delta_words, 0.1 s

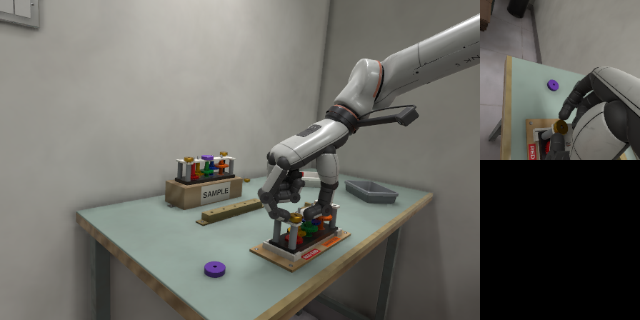R 116 192 506, -1 100 0, -97 -1 -24, 13, tips 24 42 154, 26 91 156, 9 63 102, -14 58 91, -30 57 82. Base. Camera 1065, 1 17 99, 100 -7 0

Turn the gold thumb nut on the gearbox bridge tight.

R right 0 close 2t487503500i511497500m500500500r500500500l500500500 B500500500
